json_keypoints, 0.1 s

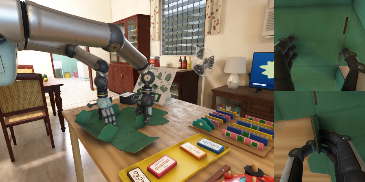R 635 -116 41, -13 -1 -99, -4 100 -1, 0, tips 0 -7 144, 23 7 146, 0 9 147, -23 2 145. L 477 53 23, 1 0 -100, -3 100 0, 112, tips 0 66 145, 23 -64 147, 0 -64 146, -23 -64 147. Base. Camera 151 -751 411, 55 80 -25, 82 -58 -4
{"right": {"points": [651.0, -114.7, 160.4, 635.3, -126.0, 41.5, 634.6, -106.1, 41.4], "thumb": [0.0, -6.7, 144.3], "index": [23.0, 7.3, 146.1], "middle": [0.0, 9.3, 146.6], "ring": [-23.0, 2.1, 145.4]}, "left": {"points": [476.6, 53.0, 142.8, 475.1, 118.6, 22.6, 479.3, -13.4, 23.1], "thumb": [0.0, 66.0, 144.7], "index": [23.0, -64.1, 146.8], "middle": [0.0, -63.8, 146.3], "ring": [-23.0, -63.8, 146.5]}, "base": [0.0, 0.0, 0.000]}

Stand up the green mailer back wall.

{"right": {"points": [650.5, -116.1, 160.3, 634.7, -127.4, 41.4, 634.1, -107.4, 41.3], "thumb": [0.0, 4.0, 138.9], "index": [23.0, 1.4, 143.4], "middle": [0.0, 1.7, 143.5], "ring": [-23.0, 2.5, 145.5]}, "left": {"points": [476.4, 54.0, 134.2, 474.9, 119.4, 14.0, 479.2, -12.2, 14.4], "thumb": [0.0, 66.0, 144.6], "index": [23.0, -64.2, 146.8], "middle": [0.0, -63.5, 146.4], "ring": [-23.0, -64.3, 147.0]}}
